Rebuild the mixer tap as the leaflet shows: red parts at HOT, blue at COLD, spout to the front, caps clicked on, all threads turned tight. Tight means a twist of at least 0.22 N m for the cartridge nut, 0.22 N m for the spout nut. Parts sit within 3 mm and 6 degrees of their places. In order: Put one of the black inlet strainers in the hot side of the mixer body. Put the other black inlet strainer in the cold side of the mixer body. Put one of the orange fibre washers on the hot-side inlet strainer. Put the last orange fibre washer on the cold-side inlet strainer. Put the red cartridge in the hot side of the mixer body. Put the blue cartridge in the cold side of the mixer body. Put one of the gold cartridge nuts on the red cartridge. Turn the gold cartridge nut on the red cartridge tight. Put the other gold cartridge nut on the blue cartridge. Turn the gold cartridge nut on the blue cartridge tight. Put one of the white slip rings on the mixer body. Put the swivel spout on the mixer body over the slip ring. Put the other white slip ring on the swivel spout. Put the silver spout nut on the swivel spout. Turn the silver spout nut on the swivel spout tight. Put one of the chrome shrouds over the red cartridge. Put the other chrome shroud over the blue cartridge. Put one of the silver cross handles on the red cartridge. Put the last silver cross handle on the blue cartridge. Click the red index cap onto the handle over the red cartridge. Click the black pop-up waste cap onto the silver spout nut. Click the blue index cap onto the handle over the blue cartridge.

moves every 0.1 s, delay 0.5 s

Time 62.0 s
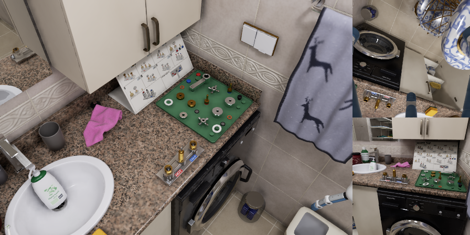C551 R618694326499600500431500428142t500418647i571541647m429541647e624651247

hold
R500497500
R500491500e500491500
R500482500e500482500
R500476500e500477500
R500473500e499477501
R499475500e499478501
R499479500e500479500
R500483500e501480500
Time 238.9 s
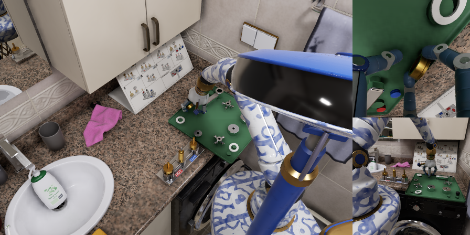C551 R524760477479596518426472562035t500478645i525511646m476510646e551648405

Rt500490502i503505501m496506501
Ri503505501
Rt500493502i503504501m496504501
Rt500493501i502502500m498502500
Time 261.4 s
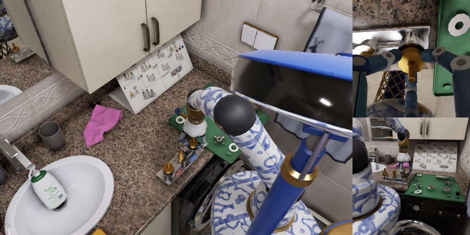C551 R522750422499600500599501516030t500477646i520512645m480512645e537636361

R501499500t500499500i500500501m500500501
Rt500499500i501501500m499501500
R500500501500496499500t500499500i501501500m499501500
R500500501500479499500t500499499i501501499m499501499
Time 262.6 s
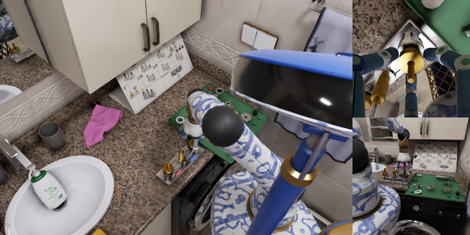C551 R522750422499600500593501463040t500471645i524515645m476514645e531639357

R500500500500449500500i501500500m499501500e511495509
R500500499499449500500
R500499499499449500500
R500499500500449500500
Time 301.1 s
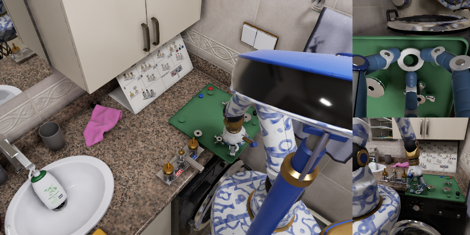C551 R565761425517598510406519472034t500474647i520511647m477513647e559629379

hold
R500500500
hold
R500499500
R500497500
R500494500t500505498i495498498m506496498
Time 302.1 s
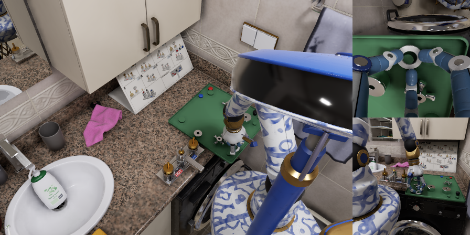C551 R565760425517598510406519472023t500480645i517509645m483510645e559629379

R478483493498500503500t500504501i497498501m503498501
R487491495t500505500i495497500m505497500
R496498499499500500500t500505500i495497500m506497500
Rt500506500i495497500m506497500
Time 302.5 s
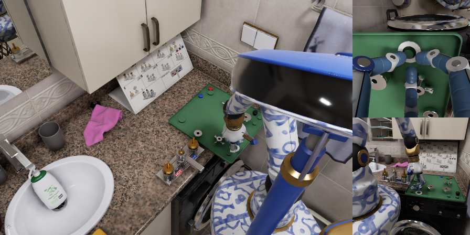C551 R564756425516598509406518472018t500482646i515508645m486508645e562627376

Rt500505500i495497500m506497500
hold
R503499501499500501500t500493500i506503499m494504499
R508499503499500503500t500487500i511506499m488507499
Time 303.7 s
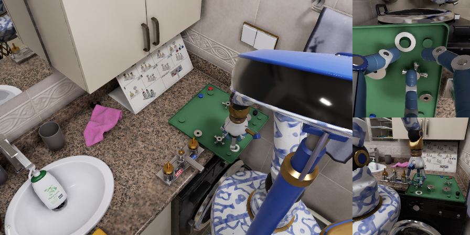C551 R564749425504600503404505471040t500471647i524514646m477513647e570624373

R501503500
R501508500
R501514500
R500518499
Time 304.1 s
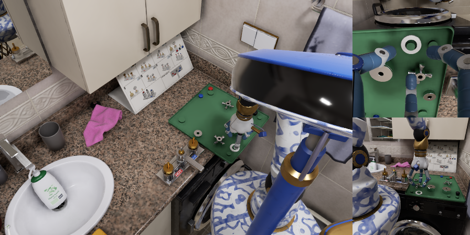C551 R567749426500600501404500471048t500468647i528516646m472516647e573624374

R500518499
R500517500
R500514500
R500511500
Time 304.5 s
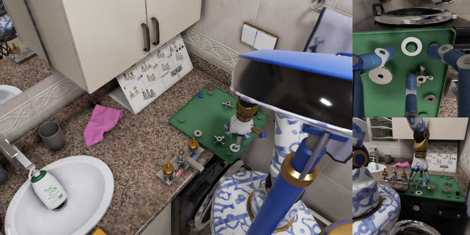C551 R567752426500600501404500471049t500468647i528516646m472516647e572625375

R500507500
R500504500
hold
hold
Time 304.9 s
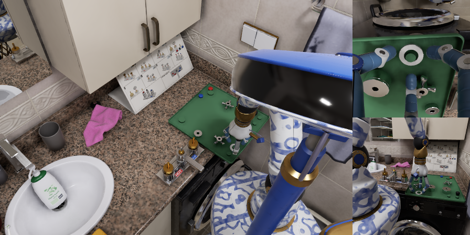C551 R567759426500600500404500471049t500468647i528517646m472516647e569627382

Rt500503500i499499500m502499500
Rt500505500i497498500m504498500
hold
Rt500505500i497498500m504498500
Rt500505500i497498500m504498500
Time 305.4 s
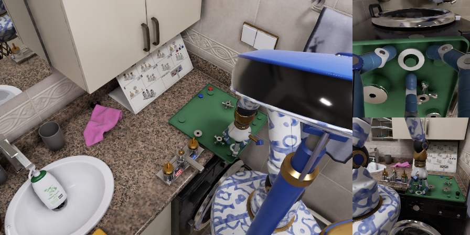C551 R567762426500600501404500471048t500468647i528516646m472516646e568629385

Rt500505500i497498500
Rt500505500i497498500m504498500
Rt500505500i497498500m504498500
Rt500505500i497498500m499500500
R500501500t500499500i497498500
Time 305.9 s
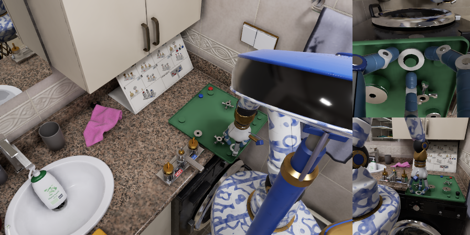C551 R567762426500600501404500471041t500473646i525515646m475514646e568629385

Rt500503499i498499499m504497499
Rt500506498i494497498m509494497
Rt500506498m509495497
hold
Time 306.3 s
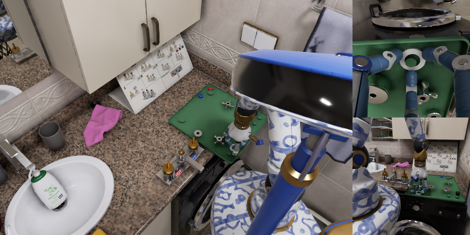C551 R567762426500600501404500471032t500478647i522513646m479513647e568629385

Rt500505498i494496498
Rt500504498i494496497m507496497
Rt500504498i493496497m508495497
Rt500505498i492495496m510495496
hold
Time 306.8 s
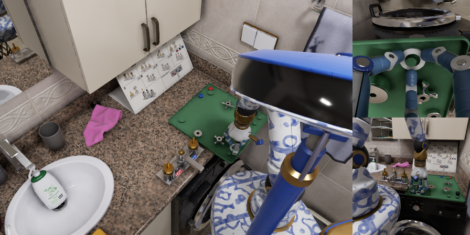C551 R567762426500600501404500471026t500481646i520512646m481511646e568629385

R500501500
hold
R500500500
R501499500
R501497500
R500494500
R499491499
R496487498
R491483497
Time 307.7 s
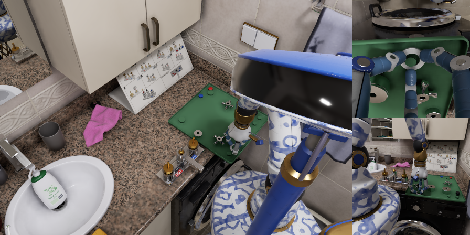C551 R567762426500600501404500471024t500483645i519511645m481510646e568629385

R481480495
R471478491
R461477487
R453476485
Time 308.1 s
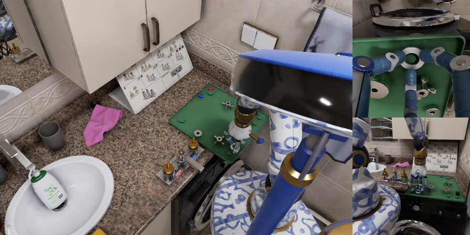C551 R567759426500600501404500471024t500482645i519511645m482510646e569628383

R448474484
R445473483
R448475484
R451477485
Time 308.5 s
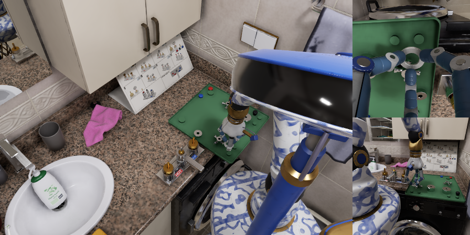C551 R557750423500600501404500471024t500482645i519511645m482510646e570624374

R457481486
R462485488
R470490490
R476495493
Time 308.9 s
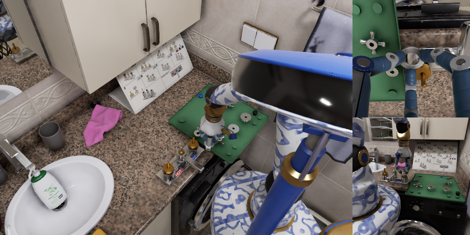C551 R534738416501600501404501471024t500482645i519511645m482510646e570623366

R484498495
R490499497
hold
hold
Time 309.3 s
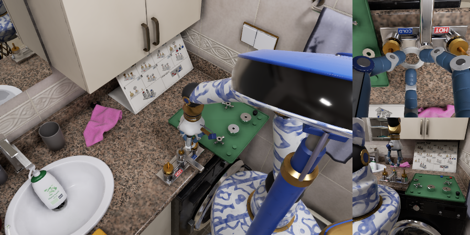C551 R517731410501600501404501471024t500482645i519511645m482510646e567623364

R500500500
hold
hold
R500503501
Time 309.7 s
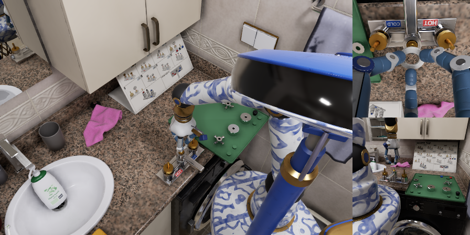C551 R510730408500600501404500471024t500482645i519511645m482510646e564624365

R500507501
R500513501e491503501
R500517500
R500518500500500501500
R500516501
R501513500
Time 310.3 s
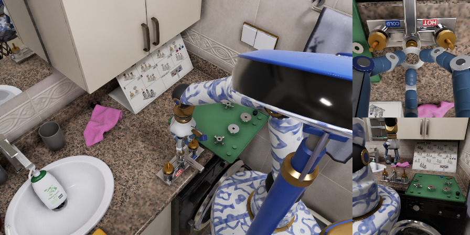C551 R510731408500600501404500471024t500482645i519511645m482510646e564624365

R500511499
R500507500
R500504501
hold
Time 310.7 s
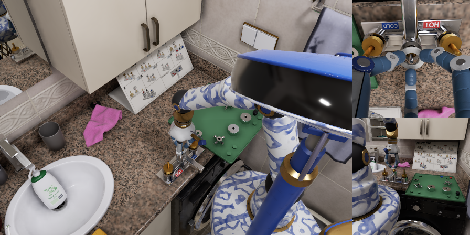C551 R510738408499600500404499471024t500482645i519511645m482510646e560625366

hold
hold
Rt500502499i495498498m505498498
Rt500493500i502502500m497502500
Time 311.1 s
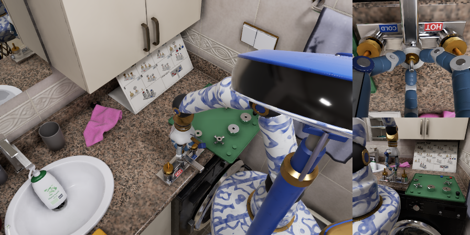C551 R510742408499600500404499471024t500482645i519511645m482510646e557626368

Rt500487501i507505501m492505501
Rt500487501i508505501m491506501
Rt500492501m492505501
Rm497502501
hold
R500499500
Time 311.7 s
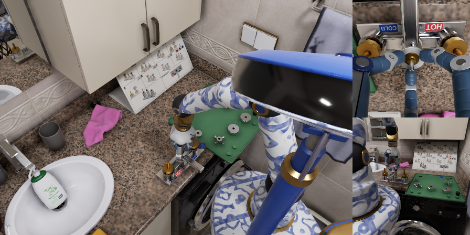C551 R510742408499600501404499471027t500479645i519511645m482510645e557627368

R500496500
R501490500
R501482500
R502477502t500502500i499499501m501499500
R504477507500498499500t500503499i497498499m505497498
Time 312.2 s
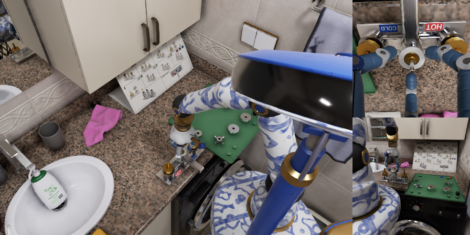C551 R510742409499600500404499471046t500469647i527515646m473516647e557627368

R507481514500495499500t500502500i499499500m501499499
R512489523500491500500
R516498530500488500500m498501501
R521505538500487500500
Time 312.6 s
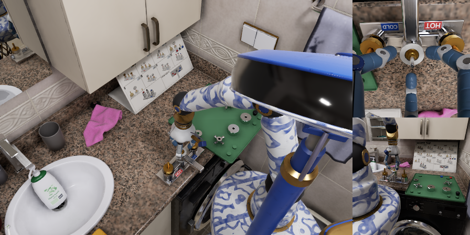C551 R510738409499600501404499471046t500469647i527516646m473515647e559625366

R523509543500488500500
R523513542500488500500
R520517537501488500500
R516523529501487499500
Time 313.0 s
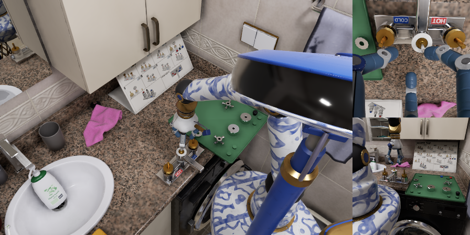C551 R513730413499600501406500466041t500471646i525514646m476514646e563624366

R512527521501487499500
R508526514501488500500e490510517
R505522509501488501500
R502515505501491500500
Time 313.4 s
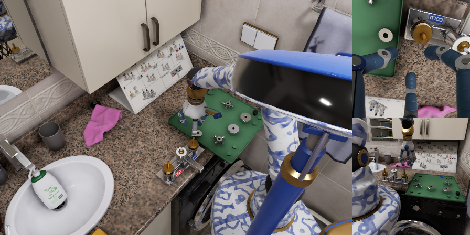C551 R523733431499600500415499447043t500471647i526515646m474515647e561627375

R502509503500494500500
R501504501500497500500
hold
R500500500
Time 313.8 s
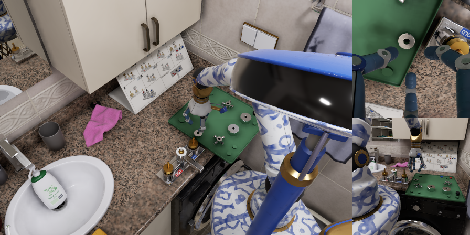C551 R528744441500600500427500432043t500471647i526515646m474515647e557632384

hold
Rt500498500i501501500m499501500
R500503500
R500507500
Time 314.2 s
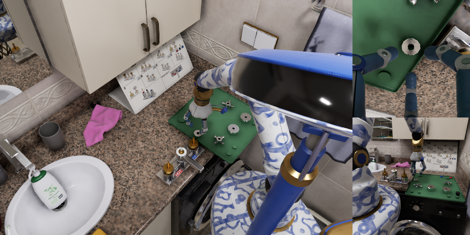C551 R529749443500600500434500425043t500471647i526515646m474515647e556634388

R500513500
R500517500
R500518500
R500516500
R500514499
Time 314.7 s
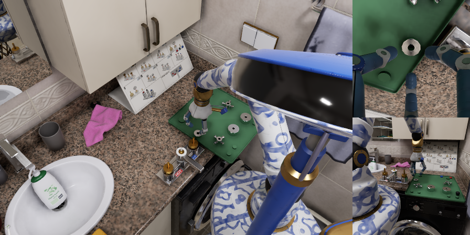C551 R529749443500600500434500425045t500470647i526515646m473515647e556634388

R500510499t500503500i498499500m503498500
R500507500t500505500i496498500m505497500
R500504500t500505500
Rt500505500i496498500m505497500
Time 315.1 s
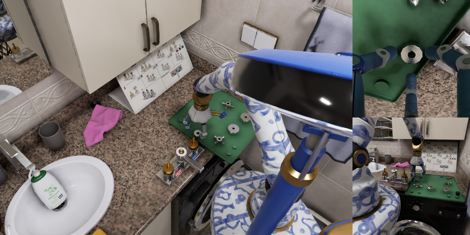C551 R529757443500600500434500425046t500469647i527515646m473516647e554636391

Rt500505500i496498500m505497500
Rt500505500i496498500m505497500
Rt500500499i496498500m501500499
Rt500503499i497498499m505497498
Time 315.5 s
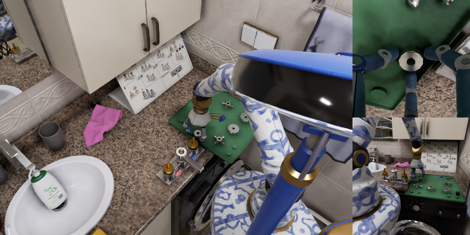C551 R529761443500600500434500425040t500472647i524514646m476514647e552639394

Rt500509496i491494495m511493494
Rt500511496i489493495m513492494
R500498501
R500495500
R500488499500499500500
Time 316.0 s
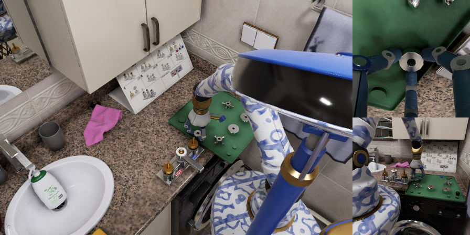C551 R529761443500600500434500425032t500476647i521512647m479512647e552639394

R499480498500497500500
R497471494500490500500
R494463488500482500500t500511496i488493494m513492494
R489457479500476500500t500512495i486492493m515491493
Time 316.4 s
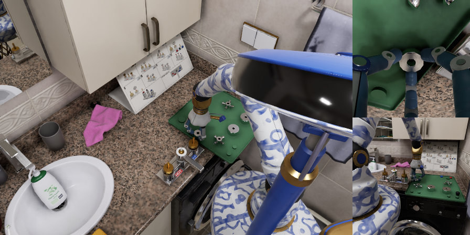C551 R529761443500600500434500425030t500477646i520512646m480511646e552639394

R484457471500473500500t500513494i485491492m517490491
R480463463500472500500m517490492
R478473458500472499500
R477482457499472499500t500513495
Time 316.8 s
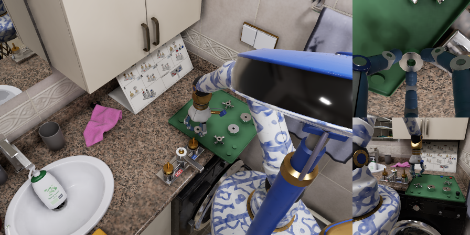C551 R528751441500600500442500418030t500477646i520512646m480511646e556635389

R479489461499472500500
R482493468499472500500
R486496473499473500500
R491499482499479500500
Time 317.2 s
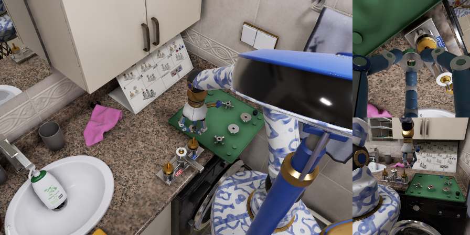C551 R521734428499600501478501402029t500478646i520512646m481511646e563627377

R494500490499485500500
hold
R499499499500498501500
hold
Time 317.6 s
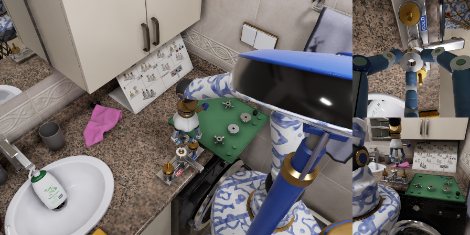C551 R512730412500600501520501402029t500477646i520512646m481511647e566624369

R500499500500500500500
R500500500
R500501500
R500504500
